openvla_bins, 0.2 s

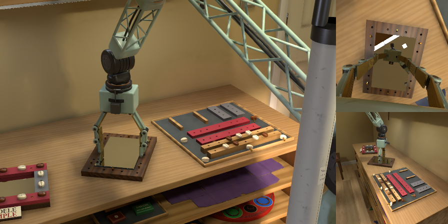R -168 134 1725, -1 90 43, 99 7 -13, 137. Camera 1681, 1 -90 -43

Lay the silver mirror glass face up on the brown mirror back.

128 129 128 128 128 128 215
